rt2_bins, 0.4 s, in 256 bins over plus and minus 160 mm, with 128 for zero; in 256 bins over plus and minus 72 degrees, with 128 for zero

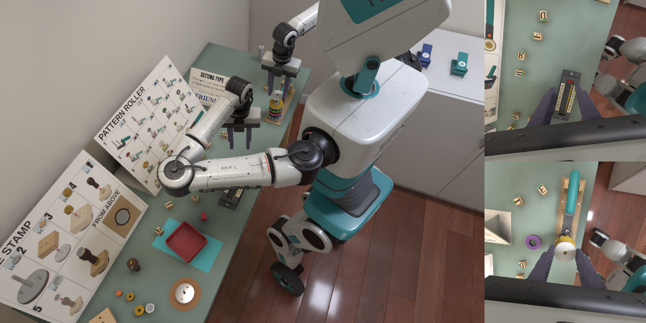R 385 -78 960, 0 -1 -100, -92 -38 0, 47. L 316 197 960, -1 -1 -100, -72 -69 1, 44. Base. Camera -157 666 1859, 39 -39 -83, -71 -70 0

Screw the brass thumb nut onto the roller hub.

0 128 128 125 128 128 128 182 133 202 124 128 127 155 168 128 128 128
